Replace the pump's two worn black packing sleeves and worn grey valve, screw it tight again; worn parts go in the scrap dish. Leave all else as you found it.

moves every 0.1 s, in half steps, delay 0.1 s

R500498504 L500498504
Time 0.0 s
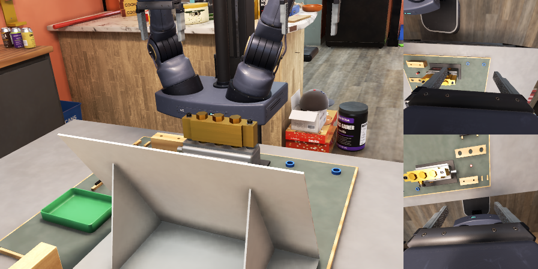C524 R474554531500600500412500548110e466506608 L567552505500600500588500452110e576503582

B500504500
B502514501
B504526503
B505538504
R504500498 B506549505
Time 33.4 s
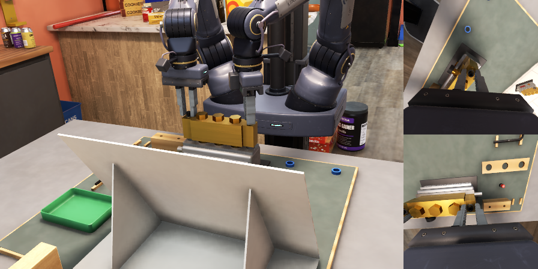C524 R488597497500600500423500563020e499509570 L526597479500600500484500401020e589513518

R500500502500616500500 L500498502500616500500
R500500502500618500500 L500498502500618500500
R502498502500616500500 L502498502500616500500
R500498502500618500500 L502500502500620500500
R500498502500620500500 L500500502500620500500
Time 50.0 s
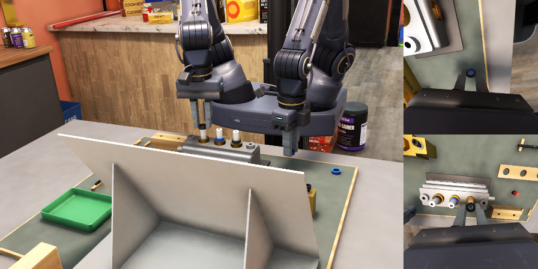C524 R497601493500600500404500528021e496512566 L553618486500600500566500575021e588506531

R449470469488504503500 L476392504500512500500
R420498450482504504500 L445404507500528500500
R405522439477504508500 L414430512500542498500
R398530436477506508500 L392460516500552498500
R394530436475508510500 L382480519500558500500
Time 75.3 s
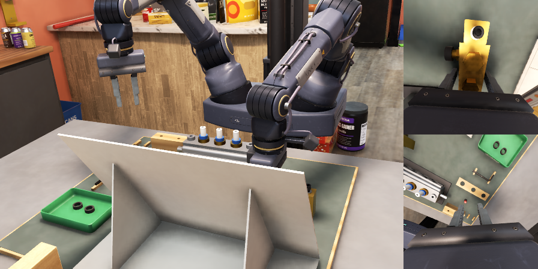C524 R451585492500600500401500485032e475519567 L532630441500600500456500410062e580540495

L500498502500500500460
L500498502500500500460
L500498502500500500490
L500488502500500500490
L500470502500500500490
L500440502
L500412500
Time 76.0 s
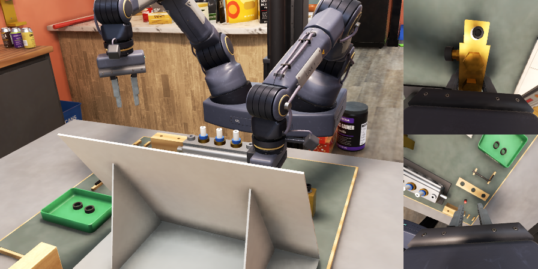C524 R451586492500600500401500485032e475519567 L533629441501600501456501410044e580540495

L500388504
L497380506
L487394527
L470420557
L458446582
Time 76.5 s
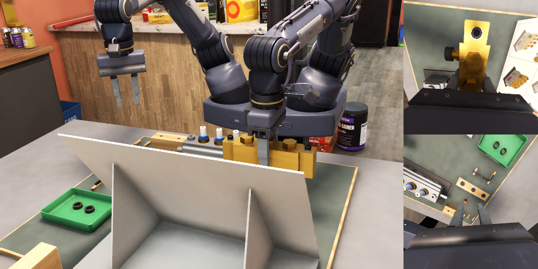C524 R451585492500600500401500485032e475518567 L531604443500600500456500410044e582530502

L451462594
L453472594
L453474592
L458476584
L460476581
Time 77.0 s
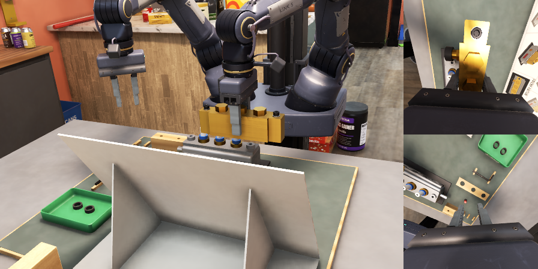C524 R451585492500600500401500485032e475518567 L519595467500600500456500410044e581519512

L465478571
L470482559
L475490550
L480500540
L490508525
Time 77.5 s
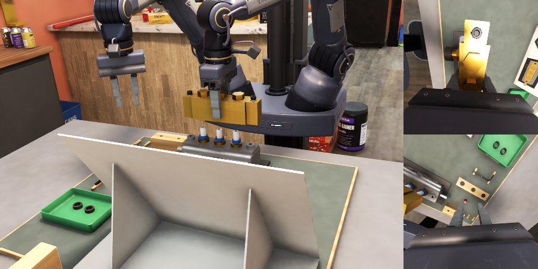C524 R451585492500600500401500485032e475519567 L509593485500600500456500410044e578515519

L497510514
L502506504
hold
hold
hold
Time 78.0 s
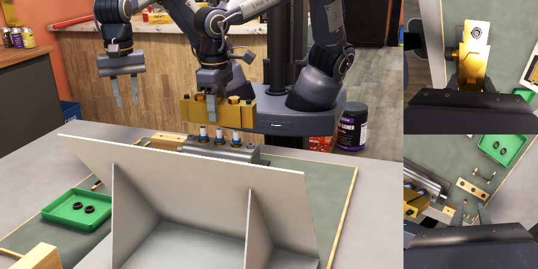C524 R451585492500600500401500485032e475519567 L507597488500600500456500410044e576516519

L502506502
L502522500
L504524500500498500500
L502516502
L502510504
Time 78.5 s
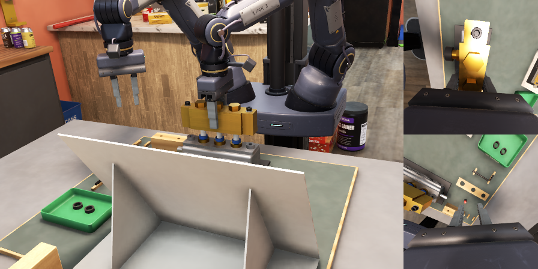C524 R451585492500600500401500485032e475519567 L508602488500600500456500410044e576517518

L502506502
hold
hold
L502490502
hold
L502492502
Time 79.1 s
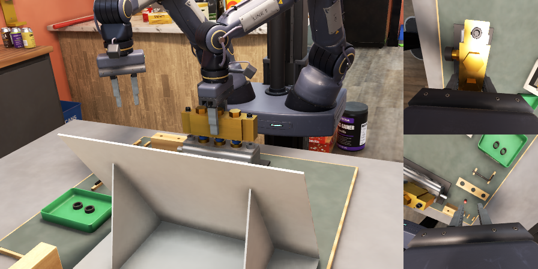C524 R451585492500600500401500485032e475518567 L508605488500600500456500410044e575518517

L502498502
L502504502
L502506502
L502504502
L502502502
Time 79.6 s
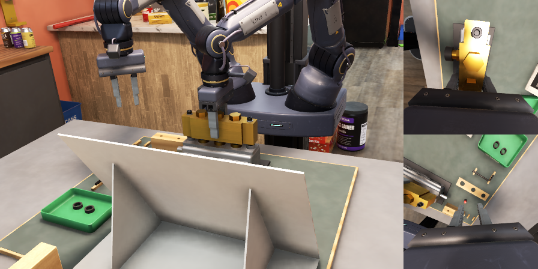C524 R451585492500600500401500485032e475518567 L508608488500600500456500410044e574518517

L502498502
hold
L502492502
hold
hold
R502498502500500500490 L502500502500500500520
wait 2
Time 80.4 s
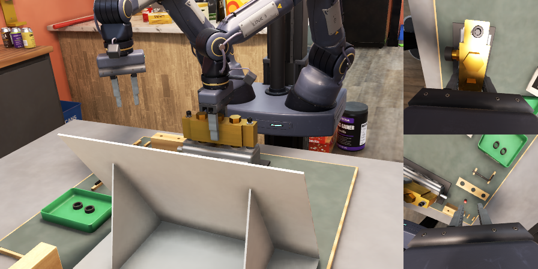C524 R451585492500600500401500485032e475518567 L508609488500600500456500410044e574519516

hold
hold
hold
L502488500
L502464500
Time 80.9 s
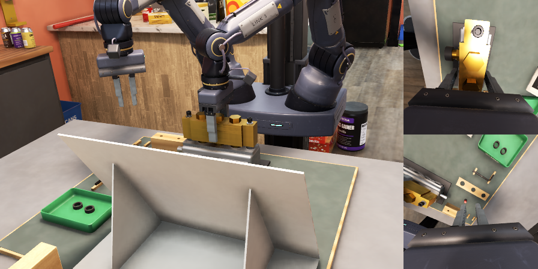C524 R451585492500600500401500485022e475519567 L508609488500600500456500410064e574519516

L502436502
R502498502 L502414502500496500500
R510498505500488500500 L508418499500472500500
R525496512500468500500 L517446494500434500500
R542494520500444500500 L523476492500408500500
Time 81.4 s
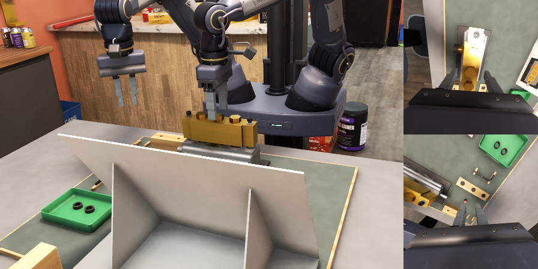C524 R453585493500600500402500478022e475518569 L509591487500600500471500404064e578514521

R558492526500420500500 L525490490500398500500
R565492530500408500500 L527498491500396500500
R571490533500402500500 L525500488500396500500
R568494529500406500500 L523500490500398500500
R566500520500410500500 L525500490500398500500
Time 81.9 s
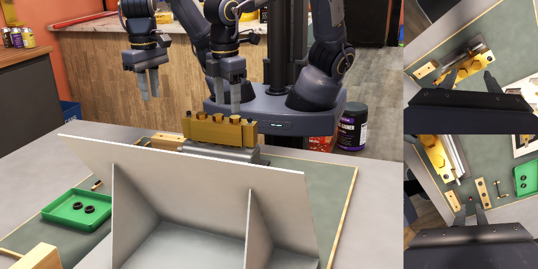C524 R467584499500600500440500420022e476513576 L514589485500600500555500416064e579511525

R564506508500416500500 L525498490500398500500
R557514495500426500500 L525498490500398500500
R551520487500438500500 L523498490500398500500
R544520484500450500500 L523500490500400500500
R533514487500462500500 L523498492500410500500
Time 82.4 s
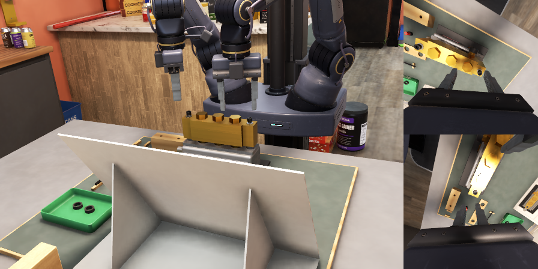C524 R483587500500600500511500401022e476512577 L521589482500600500600500499064e578508530

R525510490500472498500 L521498492500420500500
R517506496500482500500 L517498494500432500500
L513500495498444500500
L510498499498456500500
L508498499500468500500
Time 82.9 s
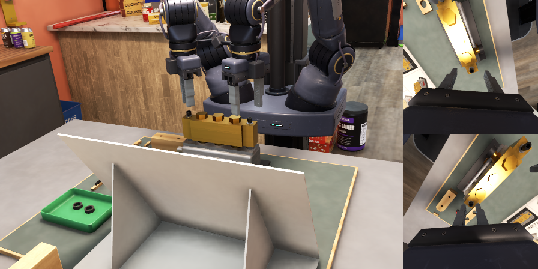C524 R489590497499600500534501406022e477514573 L525590479500600500576500565064e578507533

L506498499500480500500
hold
hold
R500516500 L502516502500500500460
R500532498500498500500 L502532502500498500460
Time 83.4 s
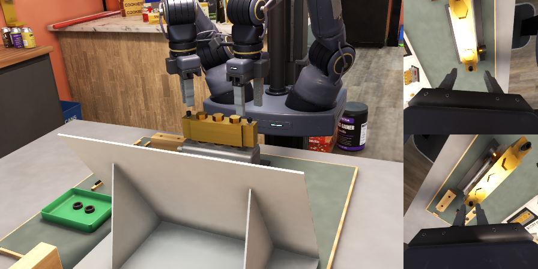C524 R489590497500600500534500406022e476514573 L526590479500600500564501577064e577507534

R500532500 L500532502500500500460
R500522502 L500522502
R500512502 L502512502500500500469
hold
R502498502
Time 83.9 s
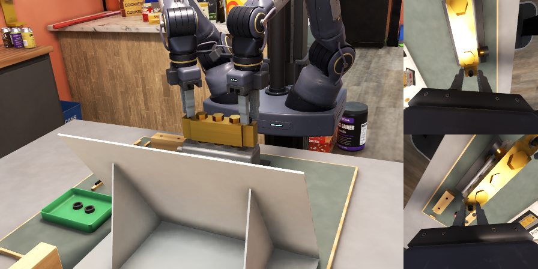C524 R489597497500600500535500406022e476515571 L526596479500600500564500577024e576508533

hold
hold
hold
R500498502498500500478 L500498502500500500478
hold
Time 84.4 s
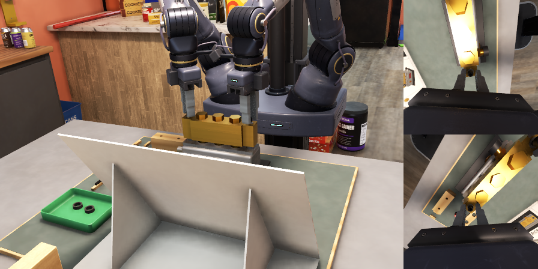C524 R489597497500600500535500406022e476515571 L526596479500600500564500577012e575508533

R502498502500500500500
hold
hold
hold
R502500502500526500500 L502500502500526500500
R502500502500574500500 L502500502500574500500
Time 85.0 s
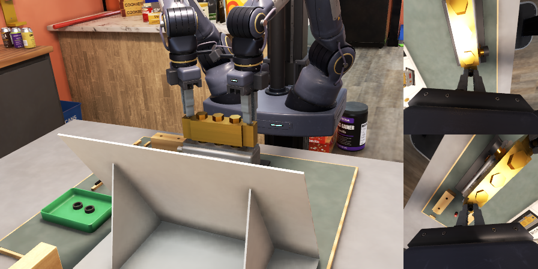C524 R489596497500600500535500406012e476515572 L526596479500600500564500577012e575508533

R502502502500608500500 L502500502500608500500
R502502502500614498500 L502500502500616500500
R502502502500616498500 L502500502500616500500
R502502502500620500500 L502500502500618500500
R502502502500620500500 L502500502500618500500
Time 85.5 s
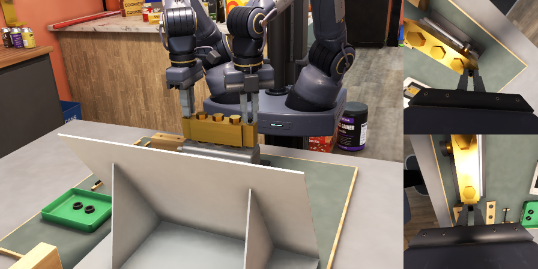C524 R489596497500600500447500415012e481513572 L526596479500600499600500496012e581509528

R502502502500618500500 L502500502500618500500
R502502502500618500500 L502500502500620500500
R502502502500616500500 L502500502500616498500
R502502502500616500500 L502500502500616498500
R502502502500616498500 L502500502500616500500
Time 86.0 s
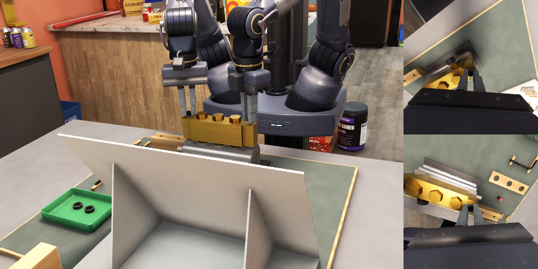C524 R489597497500600500401500512012e489510571 L526597479500600500539500408012e586511522

R502502502500618498500e535496491 L502500502500616500500
R502502502500616500500 L502500502500616500500
R502502502500616500500 L502500502500616500500
R502502502500618500500 L502500502500618500500
R500502502500618500500 L502500502500618500500
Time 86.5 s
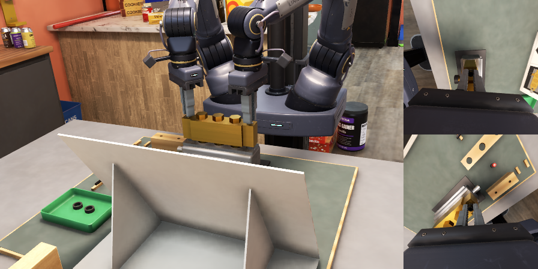C524 R489597497500600500466500594012e497509570 L526597479500600500435500424012e591514517

R500502502500616500500 L502500502500616500500
R500502502500618500500 L502500500500618500500
R500502502500620500500 L502500500500620500500
R500502502500590500500 L502500500500590500500
R500502502500544500500 L502500500500542500500
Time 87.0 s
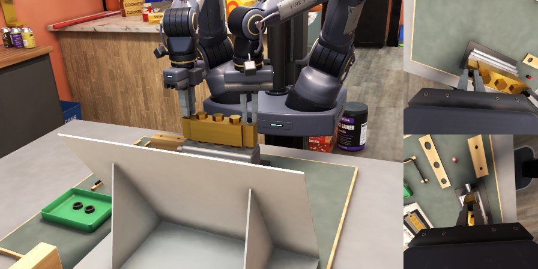C524 R489597497500600500576500565012e508509568 L526597479500600500406500534012e595518510

L502500500498510500500
hold
hold
R500502502500498500510 L502500502500498500510
R500502502500498500508 L502500502500498500509
hold
